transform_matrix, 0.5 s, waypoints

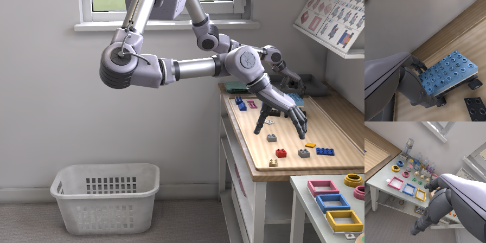R 397 -406 255, 0 0 -100, 100 0 0, 96, tips 15 -12 123, 26 105 124, 5 106 125, -16 106 122, -40 102 103. L 511 532 78, 1 0 -100, -98 -18 -1, 75, tips 15 -2 124, 25 -92 125, 5 -91 125, -11 -41 66, -27 -37 59. Base. Camera 307 -1675 732, -13 93 -34, 99 13 -1
right matrix: 0.000 1.000 0.000 0.397 1.000 0.000 0.000 -0.406 0.000 0.000 -1.000 0.255; gripper: 0.096; thumb: 0.015 -0.012 0.123; index: 0.026 0.105 0.124; middle: 0.005 0.106 0.125; ring: -0.016 0.106 0.122; little: -0.040 0.102 0.103
left matrix: 0.177 -0.984 0.010 0.511 -0.984 -0.177 -0.001 0.532 0.003 -0.009 -1.000 0.078; gripper: 0.075; thumb: 0.015 -0.002 0.124; index: 0.025 -0.092 0.125; middle: 0.005 -0.091 0.125; ring: -0.011 -0.041 0.066; little: -0.027 -0.037 0.059
base: 0.000 0.000 0.000

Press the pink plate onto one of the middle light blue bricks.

right matrix: -0.001 1.000 0.000 0.397 1.000 0.001 0.000 -0.406 0.000 0.000 -1.000 0.254
left matrix: 0.187 -0.982 0.000 0.511 -0.982 -0.187 -0.007 0.532 0.007 0.002 -1.000 0.106; index: 0.024 -0.092 0.125; middle: 0.005 -0.092 0.125; ring: -0.012 -0.041 0.066
base: 0.000 -0.001 0.000
